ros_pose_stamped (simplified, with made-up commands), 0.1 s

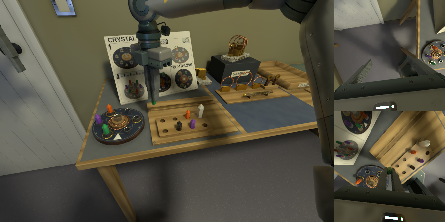R 560 -60 108, -1 -1 -100, -81 -59 1, 15. L 639 405 214, 0 0 -100, 0 -100 0, 128. Base. Head -12 38. Camera 139 -17 369, 77 -17 -62, -21 -98 0
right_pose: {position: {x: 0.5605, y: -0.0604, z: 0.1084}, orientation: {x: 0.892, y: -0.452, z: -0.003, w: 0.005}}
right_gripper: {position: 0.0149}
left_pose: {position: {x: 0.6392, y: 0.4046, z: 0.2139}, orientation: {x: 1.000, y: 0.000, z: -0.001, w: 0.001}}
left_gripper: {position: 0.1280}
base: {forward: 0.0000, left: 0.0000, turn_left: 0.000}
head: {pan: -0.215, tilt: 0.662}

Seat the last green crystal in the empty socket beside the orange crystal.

right_pose: {position: {x: 0.5952, y: 0.0059, z: 0.0945}, orientation: {x: 0.878, y: -0.479, z: 0.000, w: 0.000}}
right_gripper: {position: 0.0000}
left_pose: {position: {x: 0.6392, y: 0.4048, z: 0.2138}, orientation: {x: 1.000, y: 0.000, z: -0.001, w: 0.001}}
base: {forward: -0.0001, left: -0.0002, turn_left: 0.000}
